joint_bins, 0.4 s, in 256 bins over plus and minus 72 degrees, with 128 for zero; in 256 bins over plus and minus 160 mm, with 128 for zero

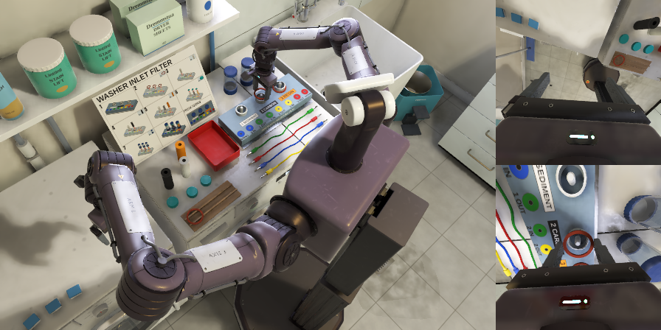R joints 91 49 -120 68 -62 11 33, 543 -407 88, 0 0 -100, 98 -20 0, 59. L joints -22 128 21 109 -72 30 129, 438 367 326, 0 0 -100, 0 -100 0, 110. Torso joints 852. Base. Camera -34 510 1320, 28 -43 -86, -79 -61 5

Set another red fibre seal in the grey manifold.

127 128 128 127 129 128 128 113 128 128 128 128 128 128 128 255 128 128 128 128
